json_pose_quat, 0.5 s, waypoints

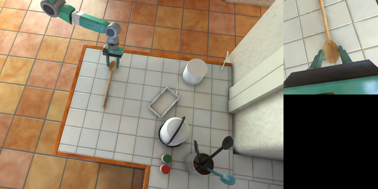R 315 -117 38, 18 -49 -86, -94 -35 0, 49. Base. Camera 756 -496 1086, -17 28 -94, 85 53 1
{"arm": {"position": [0.315, -0.117, 0.038], "rotation": [0.154, 0.792, -0.548, 0.220], "gripper": 0.049}, "base": [0.000, 0.000, 0.000]}

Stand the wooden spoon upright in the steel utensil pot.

{"arm": {"position": [0.341, -0.187, 0.212], "rotation": [0.207, 0.768, -0.531, 0.292], "gripper": 0.048}}
